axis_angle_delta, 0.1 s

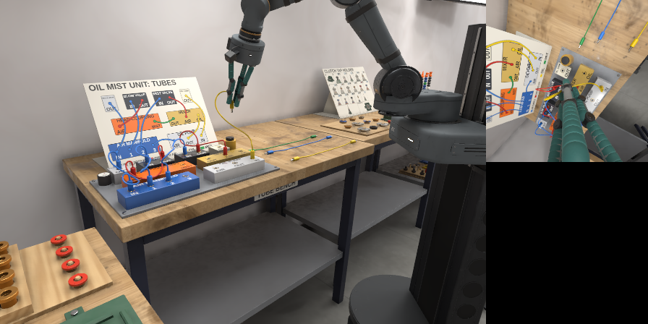R 666 -50 1030, 25 -25 -94, -93 -33 -16, 15. Base. Camera 566 995 1184, 6 -94 -33, -100 -7 0

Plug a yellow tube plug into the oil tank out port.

position: 3.1 -1.2 -4.4; rotation: -0.03 -0.97 0.25 0.9; gripper: 0.0
base: 0.0 0.0 0.0
